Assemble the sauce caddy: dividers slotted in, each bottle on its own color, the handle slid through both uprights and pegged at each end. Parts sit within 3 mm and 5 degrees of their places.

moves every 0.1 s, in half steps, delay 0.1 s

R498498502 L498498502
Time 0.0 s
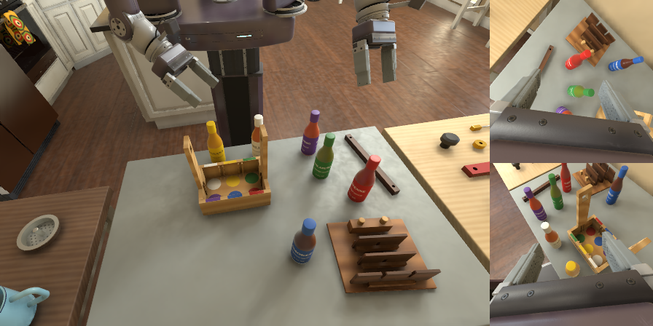C549 R469585379570565469467491406094e429481415 L574583377513578439417475451094e551472426

L500500498500494502500
L502502492502488508500
L502504486502480512500
R500500500 L502506480502472516500
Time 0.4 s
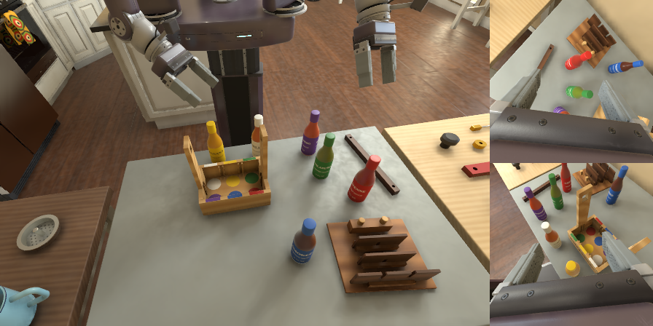C549 R469585379569565469467491406094e429481415 L575583375513579440421472446094e551472425

L502508478502468518500
L502508478504466518500
L500506480504466518500
L498506480502466518500
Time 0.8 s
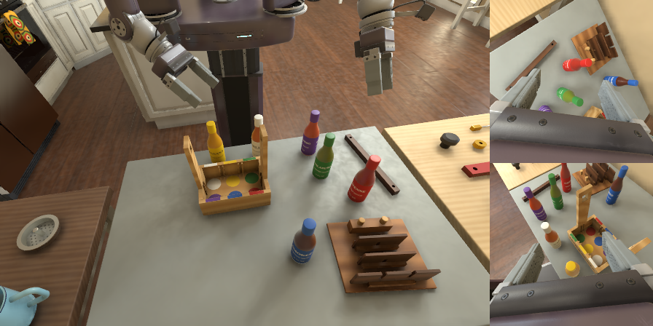C549 R469585379569565469467491406094e429481415 L575585370516583446440465428094e550473421

L496506482502466518500
L494506482502466518500
L492506484502466518500
L492508486502466518500
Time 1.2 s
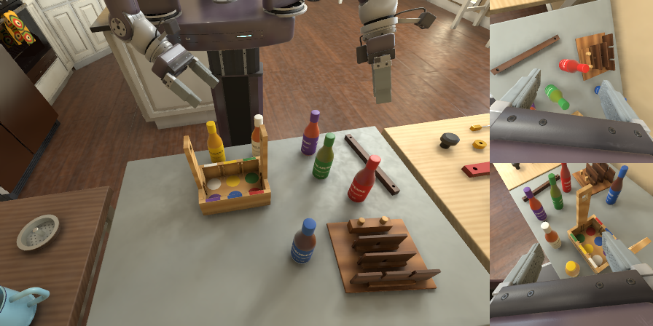C549 R469585379569565469467491406094e429481415 L575587366518586452466460415094e549473416

L490506486502466518500
L488506488502466516500
L486506488502466516500
L484506490502466518500
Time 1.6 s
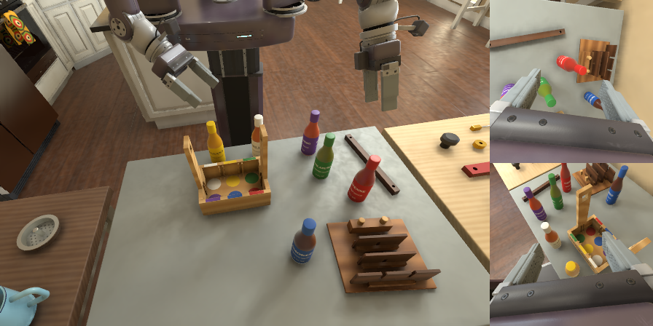C549 R469585379569565469467491406094e429481415 L573589363518589458494458409094e547474412

L484506490502466518500
L482506492502466516500
L480506492502466516500
L478504494502466516500
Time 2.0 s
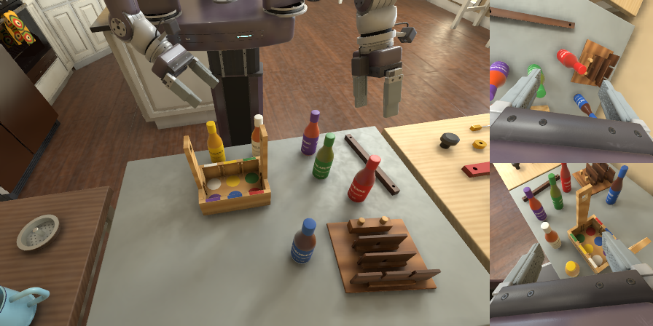C549 R469585379569565469467491406094e429481415 L569591360516592464523461411094e546475408

L478504496504466516500
L476504496504466516500
L474506496502466516500
L472506498502464516500
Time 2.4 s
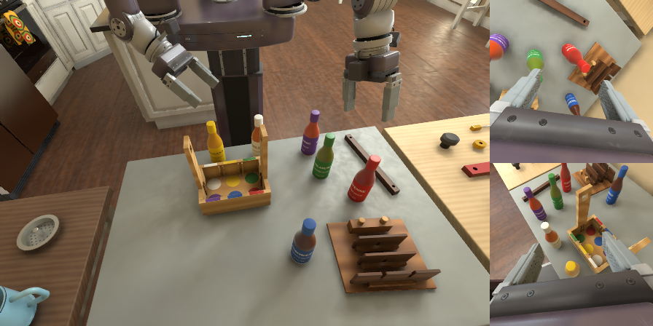C549 R469585379569565469467491406094e429481415 L565592359513595471549468419094e544476406

L470504499504464516500
L468502499504466516500
L466502501504466516500
L466504503504466516500
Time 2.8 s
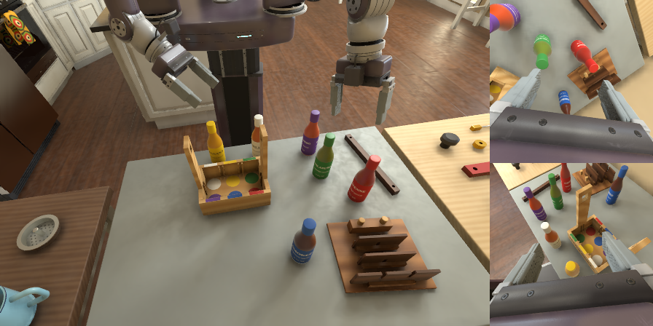C549 R469585379569565469467491406094e429481415 L558593358509597476572477435094e542477404

L466504505506466516500
L464502505506466516500
L462500505506464516500
L462500507506464516500
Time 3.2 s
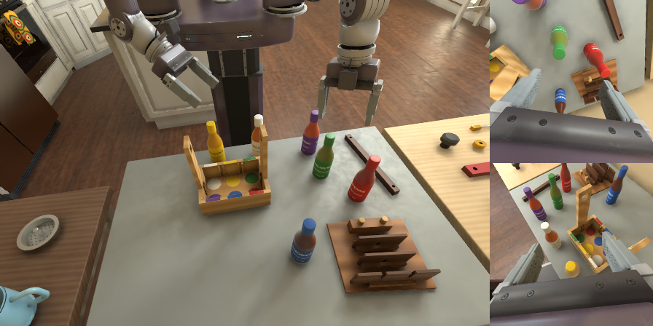C549 R469585379569565469467491406094e429481415 L551594359503598482589489455094e540477402

L460500507506466516500
L458500509508466516500
L458498511508466516500
L458498511508466514500
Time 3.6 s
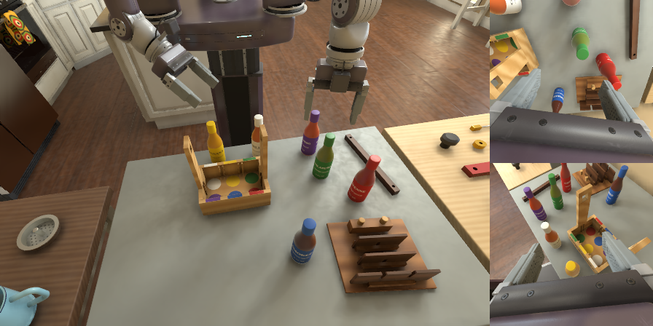C549 R469585379569565469467491406094e429481415 L543595360496599487598502480094e537477400

L456498511508466514500
L454496513510466516500
L454496513510466516500
L454496515510466516500
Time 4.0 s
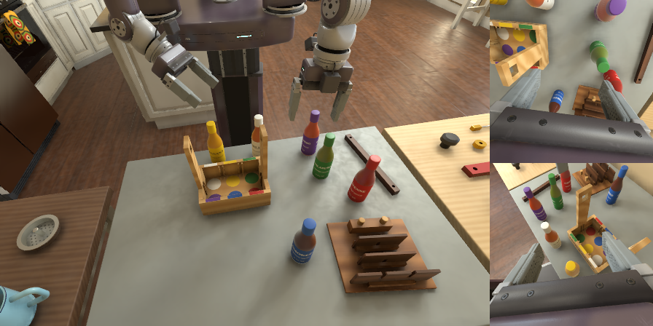C549 R469585379569565469467491406094e429481415 L533594362488599492599513506094e534477400

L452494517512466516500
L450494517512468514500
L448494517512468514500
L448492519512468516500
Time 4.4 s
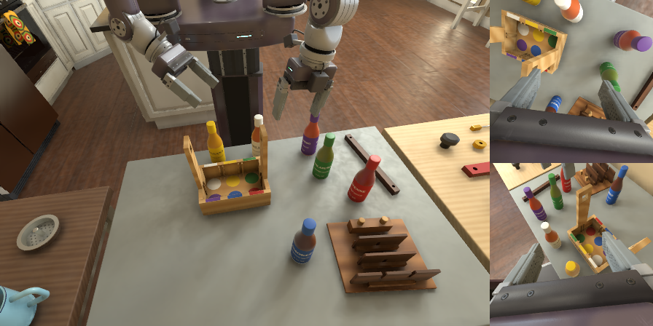C549 R469585379569565469467491406094e429481415 L523594365479598496593521532094e531476400

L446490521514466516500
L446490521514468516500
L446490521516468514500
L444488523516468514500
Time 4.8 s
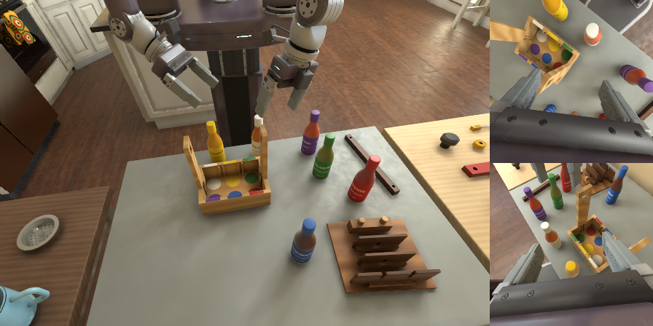C549 R469585379569565469467491406094e429481415 L511592368469595500579526555094e528476400

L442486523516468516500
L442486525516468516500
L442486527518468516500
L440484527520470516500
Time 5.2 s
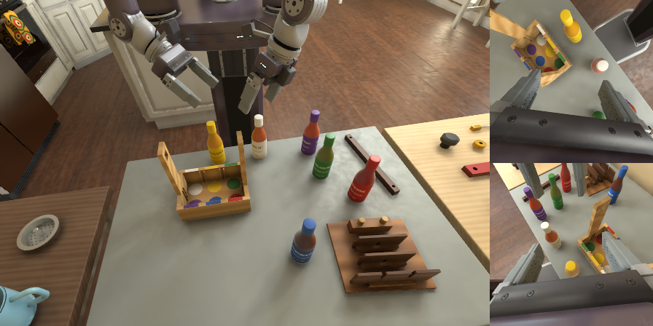C549 R469585379569565469467491406094e429481415 L499589373459591503560525576094e524475401

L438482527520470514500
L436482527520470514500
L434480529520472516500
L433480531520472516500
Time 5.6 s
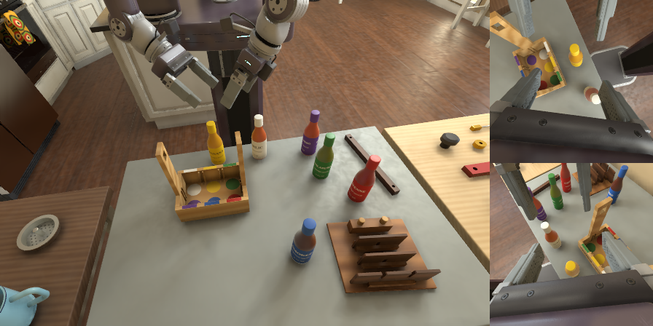C549 R469585379569565469467491406094e429481415 L486586378449586506539517590094e520474403

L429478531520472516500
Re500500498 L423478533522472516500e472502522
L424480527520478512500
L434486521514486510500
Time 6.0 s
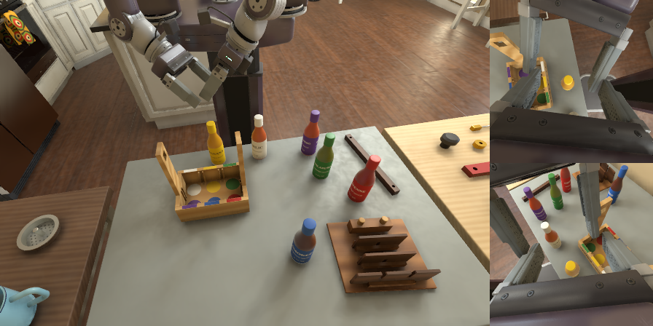C549 R469585379569565469467491406094e429481415 L470582384439579508518505598094e514474406

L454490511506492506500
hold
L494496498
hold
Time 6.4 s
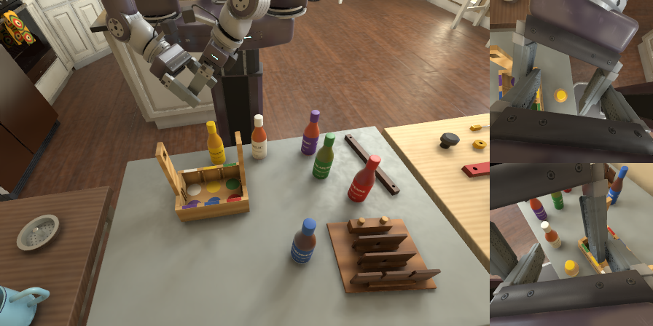C549 R468585379570565470468491406093e429481415 L463581387437577509514500599094e510474408

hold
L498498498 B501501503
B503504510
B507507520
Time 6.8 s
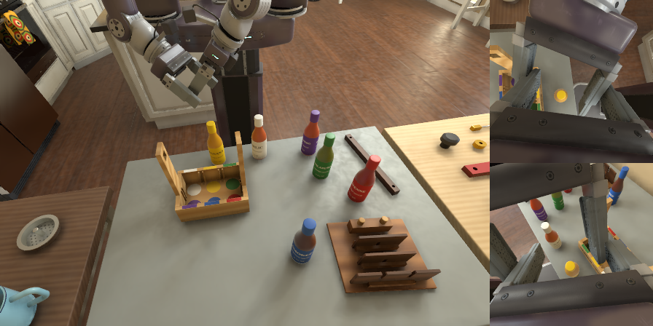C549 R469585379570565470468491406093e429481414 L463581387436577509514501599094e510474408

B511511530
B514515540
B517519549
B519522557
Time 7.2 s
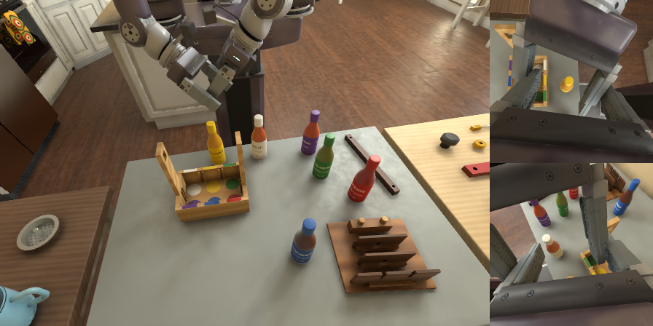C549 R483585373573565477478491403093e438481406 L476581380436577502504501600094e519474407

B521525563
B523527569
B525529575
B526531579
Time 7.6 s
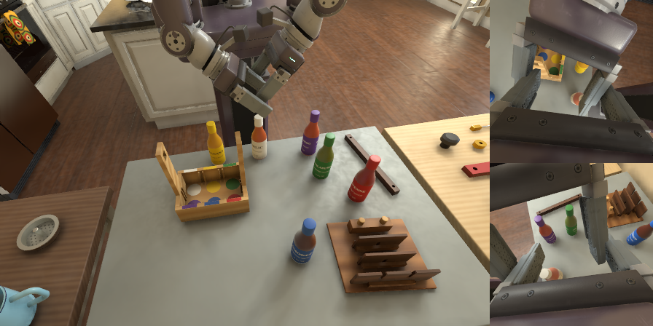C549 R507585367576565490494491401093e460481391 L499581373436577491487501599094e539474406

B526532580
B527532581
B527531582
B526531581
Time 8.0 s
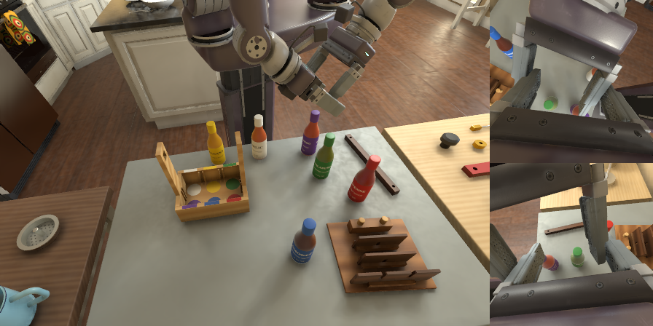C549 R548585365576565510521491403093e491481377 L539581369441577475462501592094e565474411

B525530578
B524529573
B523527568
B521524561
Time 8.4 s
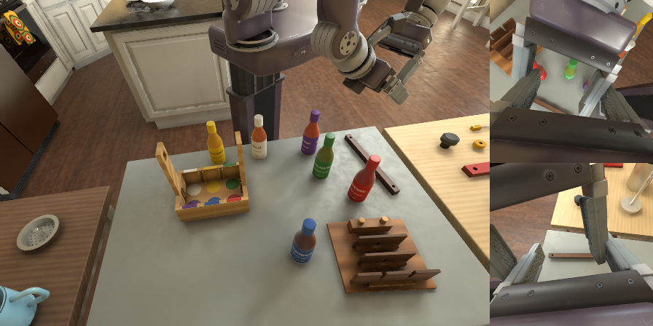C549 R582585373571565527542491410093e525481372 L572581375448577462442501581094e588474422

B518521554
B516517547
B513514538
B509510528
